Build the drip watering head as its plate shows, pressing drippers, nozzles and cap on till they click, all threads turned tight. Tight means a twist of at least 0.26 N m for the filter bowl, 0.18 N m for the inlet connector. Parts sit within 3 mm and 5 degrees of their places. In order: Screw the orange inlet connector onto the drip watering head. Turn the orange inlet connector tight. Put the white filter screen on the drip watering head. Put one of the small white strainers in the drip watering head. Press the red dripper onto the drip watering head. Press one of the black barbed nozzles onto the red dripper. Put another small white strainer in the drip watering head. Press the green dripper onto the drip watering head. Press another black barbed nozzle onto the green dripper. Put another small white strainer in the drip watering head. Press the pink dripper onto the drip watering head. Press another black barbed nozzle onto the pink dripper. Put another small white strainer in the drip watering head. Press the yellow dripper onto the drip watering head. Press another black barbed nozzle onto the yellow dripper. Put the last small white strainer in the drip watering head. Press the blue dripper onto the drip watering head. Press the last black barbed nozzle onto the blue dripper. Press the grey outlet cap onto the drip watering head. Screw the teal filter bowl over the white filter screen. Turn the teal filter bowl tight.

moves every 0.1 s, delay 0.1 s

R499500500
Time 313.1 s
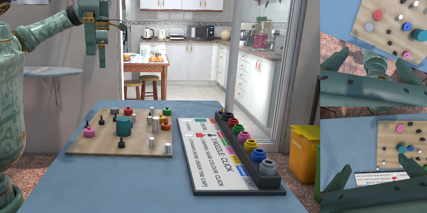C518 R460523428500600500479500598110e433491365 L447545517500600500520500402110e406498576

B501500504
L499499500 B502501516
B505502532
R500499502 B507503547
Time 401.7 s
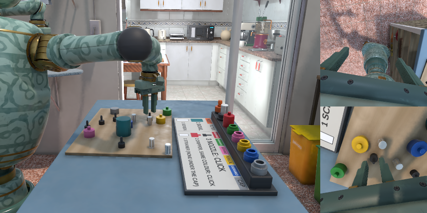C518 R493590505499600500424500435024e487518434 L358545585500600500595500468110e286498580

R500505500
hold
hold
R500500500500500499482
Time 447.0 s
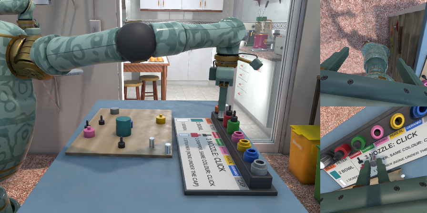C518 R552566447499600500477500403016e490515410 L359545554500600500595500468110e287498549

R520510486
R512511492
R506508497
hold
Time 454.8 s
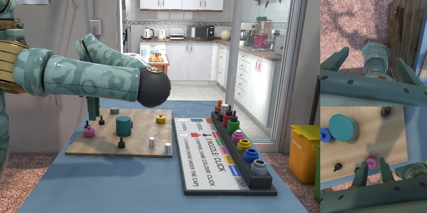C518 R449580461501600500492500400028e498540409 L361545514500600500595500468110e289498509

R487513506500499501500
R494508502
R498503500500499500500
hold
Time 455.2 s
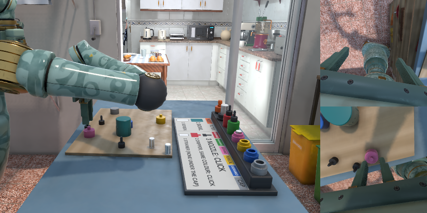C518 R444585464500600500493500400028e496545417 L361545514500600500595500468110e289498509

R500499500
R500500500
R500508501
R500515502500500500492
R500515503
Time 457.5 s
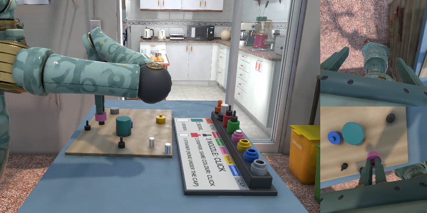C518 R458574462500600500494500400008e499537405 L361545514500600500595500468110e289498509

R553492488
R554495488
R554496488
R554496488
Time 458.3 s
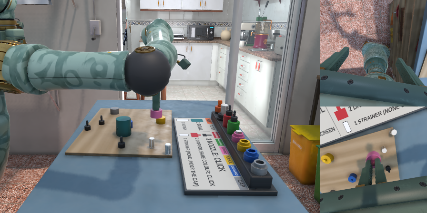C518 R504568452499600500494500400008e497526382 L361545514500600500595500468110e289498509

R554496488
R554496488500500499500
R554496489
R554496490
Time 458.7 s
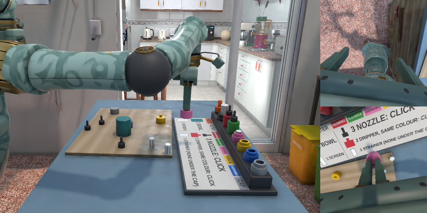C518 R526566447499600500494500400008e497527383 L361545514500600500595500468110e289498509

R554498490500500499500
R553501489
R547504491e503497535
R539506493e501491534
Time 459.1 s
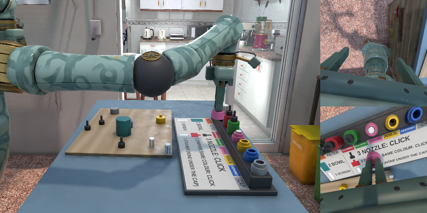C518 R549565442499600501494501400008e499530394 L361545514500600500595500468110e289498509

R527508495e500492526
R516511497e500498518
R507508499e500499507
R502502501
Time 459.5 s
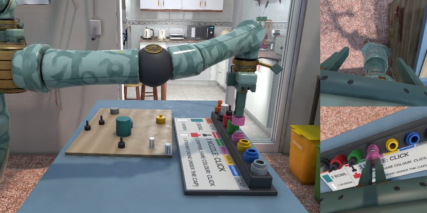C518 R562569440499600500494500400008e499527406 L361545514500600500595500468110e289498509

hold
hold
R500505501
R500510500
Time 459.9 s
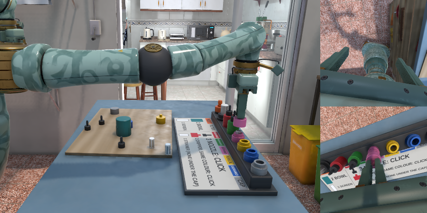C518 R562570440500600500494500400008e499527406 L361545514500600500595500468110e289498509

R500512500
R499511500
R499510500
R499511500
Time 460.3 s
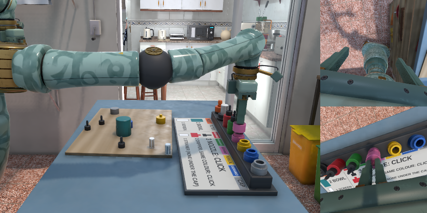C518 R562574440500600500494500400008e499529406 L361545514500600500595500468110e289498509

R500513500
R500514500
R500516500
R501519500
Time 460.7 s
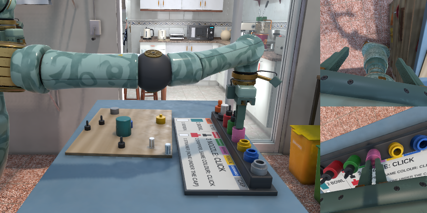C518 R562577440501600501494501400009e499531405 L360545513500600500595500468110e289498509

hold
hold
R500513500
R500509500
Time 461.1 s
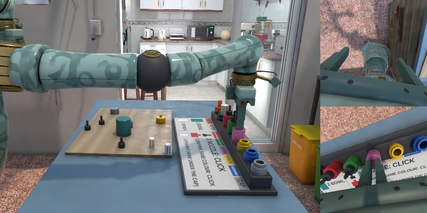C518 R562578440502600501494501400009e500531404 L360545513500600500595500468110e289498509

R500508501
hold
hold
hold
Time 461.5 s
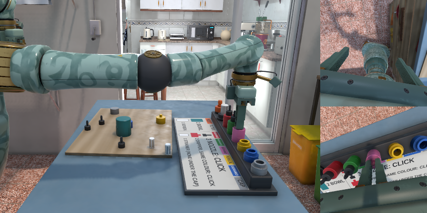C518 R562578440501600500494500400009e499531405 L360545513500600500595500468110e289498509

R500503500
R500499500
R500498501
hold
hold
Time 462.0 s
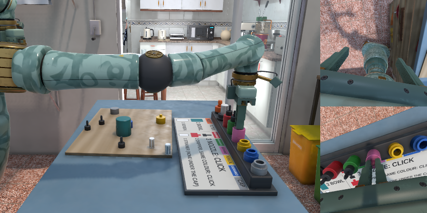C518 R562578440500600500494500400009e499531405 L361545514500600500595500468110e289498509

hold
R500499500
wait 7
R500500500500500500513
hold
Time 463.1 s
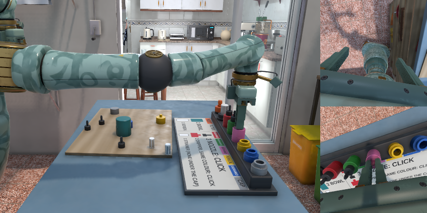C518 R562578440500600500494500400009e499530405 L361545514500600500595500468110e289498509

hold
hold
hold
R497494501
R493486504
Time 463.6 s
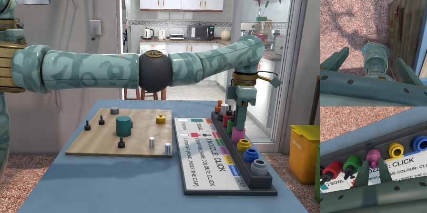C518 R562578440500600500494500400022e499530405 L361545514500600500595500468110e289498509

R483484508
R470489514500500500504
R460495518
R453498521
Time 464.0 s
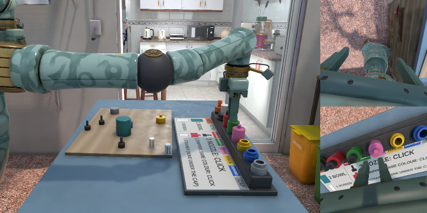C518 R556573444501600500494500400026e500530399 L361545514500600500595500468110e289498509

R450500522
R449502523
R449503523
R450503523
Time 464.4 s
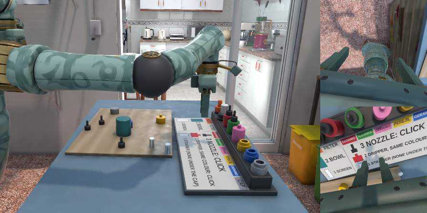C518 R535573453501600500494500400026e499530392 L361545514500600500595500468110e289498509

R450503523
R450503524
R450503524
R450503524
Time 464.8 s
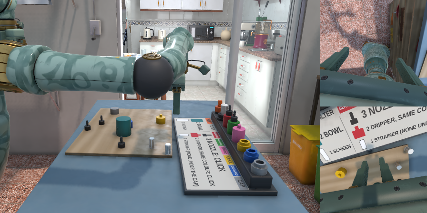C518 R514574463501600500494500400026e499531393 L361545514500600500595500468110e289498509

R450503523
R450503523
R450503523
R451503523
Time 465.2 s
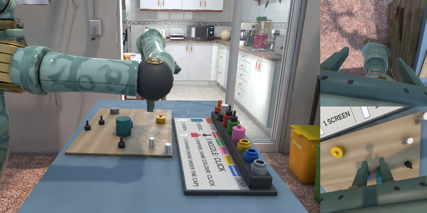C518 R493576473501600500494500400026e499535402 L361545514500600500595500468110e289498509

R450503523
R451503523
R451504523
R451505523
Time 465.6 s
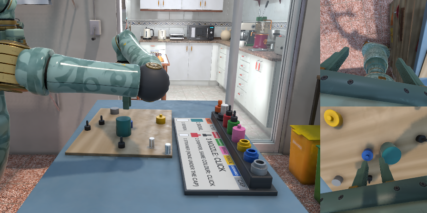C518 R472577483501600500494500400026e497539417 L361545514500600500595500468110e289498509

R455508521e487505537
R462510517e488502530
R473512512e490504521
R483513507
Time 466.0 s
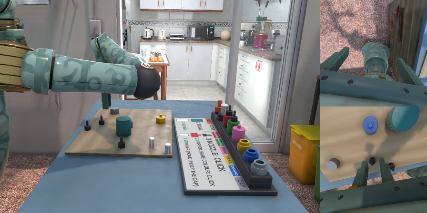C518 R453581492501600500494500400026e492542433 L361545514500600500595500468110e289498509

R491511504
hold
hold
hold
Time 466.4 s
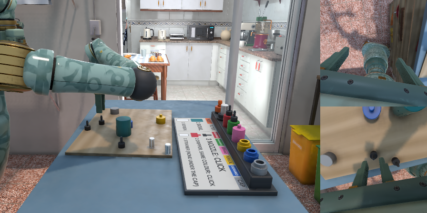C518 R448585494500600500494500400026e490544436 L361545514500600500595500468110e289498509

R500501499
R500506499
R500512499
R501514499500501500500
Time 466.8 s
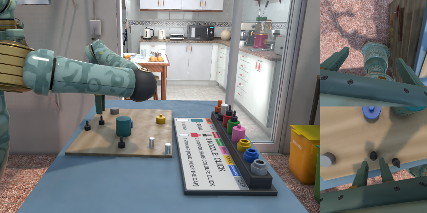C518 R448587494500600501494501400026e490545436 L361545514500600500595500468110e289498509

R501514500500501500492
R500512500
R499508499
R499504499
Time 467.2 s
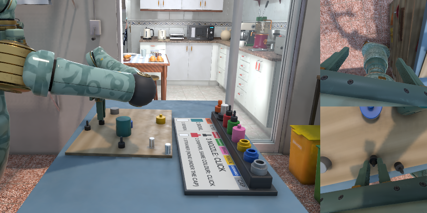C518 R449592494500600500493500400018e489548435 L361545514500600500595500468110e289498509

hold
hold
R500499500500500500482
hold
hold
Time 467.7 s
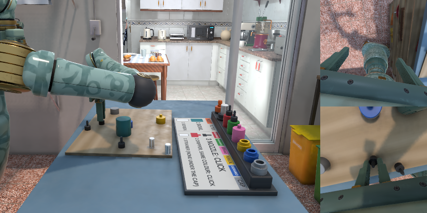C518 R449593494500600500493500400013e489549435 L361545514500600500595500468110e289498509

hold
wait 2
R501489499
R504478497
R514471492
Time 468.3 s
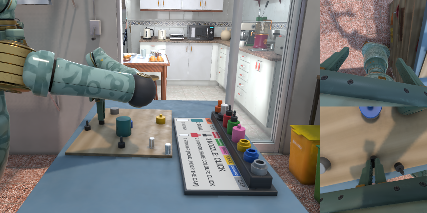C518 R449592494500600500493500400007e489548435 L361545514500600500595500468110e289498509

R525470487
R536473482
R544479479
R549484477
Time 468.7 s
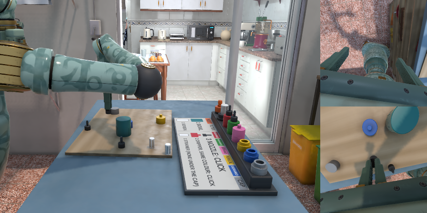C518 R459580489500600501493501400007e494540427 L361545514500600500595500468110e289498509

R550488476
R550490475
R550491475
R550491476
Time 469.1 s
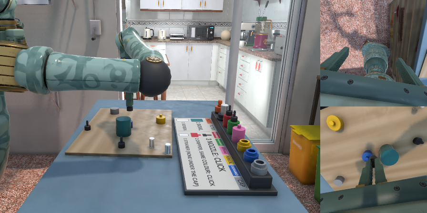C518 R480574479499600500493500400007e499534411 L361545514500600500595500468110e289498509

R551491476
R550492476
R550492475
R550491475
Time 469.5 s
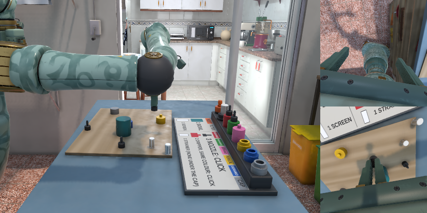C518 R501571469499600500493500400007e499531398 L361545514500600500595500468110e289498509

R550491476
R551492476
R551492476
R550491476
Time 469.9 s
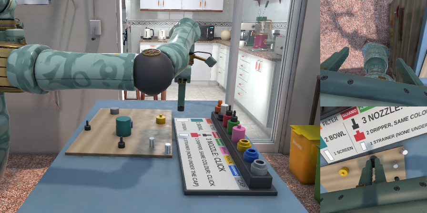C518 R523567459499600500493500400007e499529393 L361545514500600500595500468110e289498509

R550491477
R551493477500499499500
R550495477
R544499480
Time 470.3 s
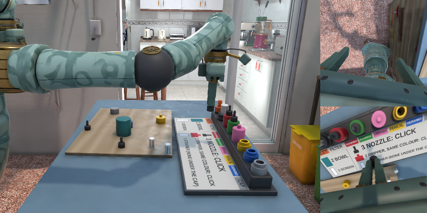C518 R545564448499600500494500400007e499527396 L361545514500600500595500468110e289498509

R537503483e500489525
R526507489e498491520
R516508493
R508507497
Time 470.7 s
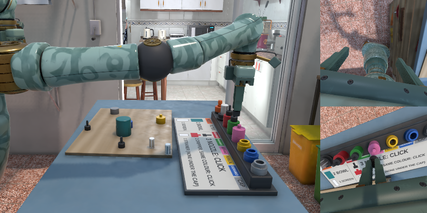C518 R561565441499600500494500400007e499524406 L361545514500600500595500468110e289498509

hold
hold
hold
R499503500
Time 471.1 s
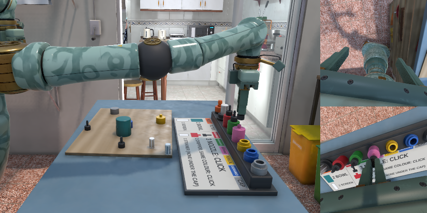C518 R563567440500600500494500400007e499524408 L361545514500600500595500468110e289498509

R499507500
R499508500
R499508500
R500510499
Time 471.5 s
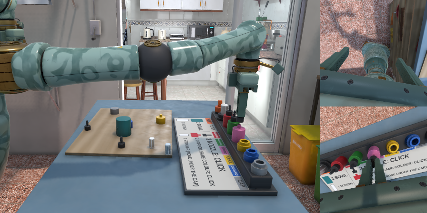C518 R562569440500600500494500400007e499525407 L361545514500600500595500468110e289498509

R500512499
R500513500
R500515500
R500518500
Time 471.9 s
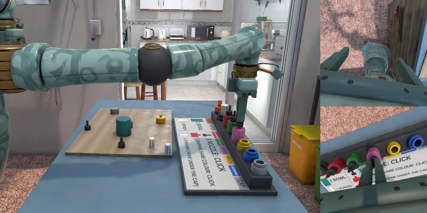C518 R562573440501600500494500400007e499527405 L360545514500600500595500468110e289498509

R500520500
hold
hold
R501512500
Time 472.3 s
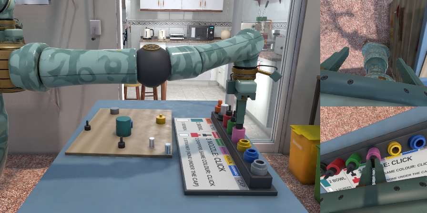C518 R562574440501600501494501400007e500528405 L360545513500600500595500468110e289498509

R501508500
R501507500
hold
hold
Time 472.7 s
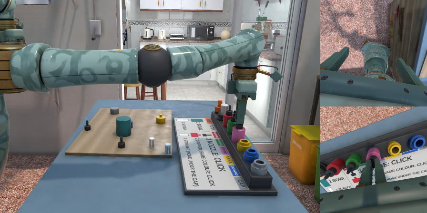C518 R562574440500600500494500400007e499528405 L360545514500600500595500468110e289498509

hold
R501502500
R501498500
hold
hold
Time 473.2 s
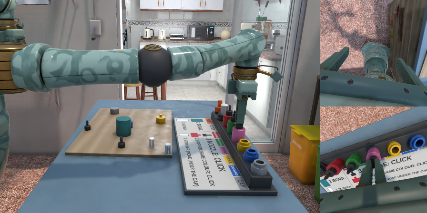C518 R562574440499600500494500400007e499527406 L361545514500600500595500468110e289498509

hold
hold
R500499500500500500500
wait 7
R500500500500500500512
hold
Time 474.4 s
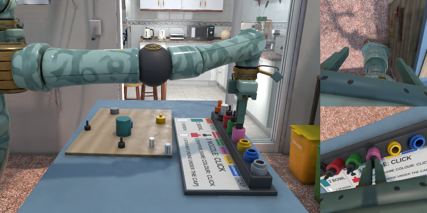C518 R562574440499600500494500400007e499527406 L361545514500600500595500468110e289498509

hold
R500499499
R498498499
R493495500501500499500
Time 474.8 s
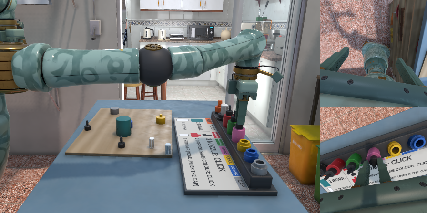C518 R562574440499600500494500400019e499527406 L361545514500600500595500468110e289498509

R485493501
R473496501
R463500503500501500511
R454504503
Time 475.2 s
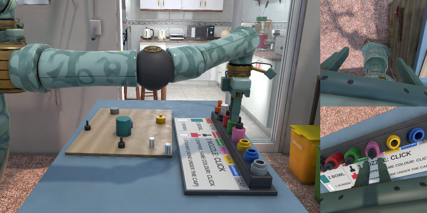C518 R556572441500600500494500400019e499528396 L361545514500600500595500468110e289498509

R449505503
R447506502
R447506503500500501500
R448506503
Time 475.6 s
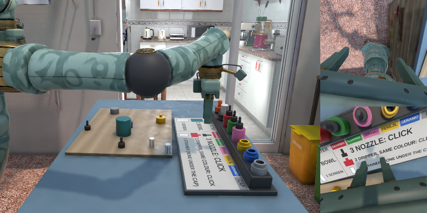C518 R536574442501600500493500400030e497527381 L361545514500600500595500468110e289498509

R448507504
R448509504
R450510503
R457512502
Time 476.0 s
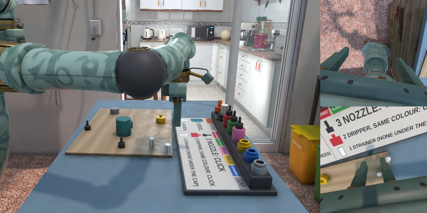C518 R514578443501600500493500400030e494526373 L361545514500600500595500468110e289498509

R465514502e500505498
R477515502
R487513502
R494508500
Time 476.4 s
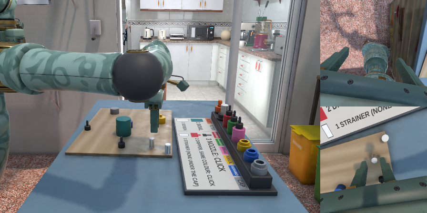C518 R499583444501600501493501400030e494527372 L361545514500600500595500468110e289498509

hold
hold
R500500500
R500507500
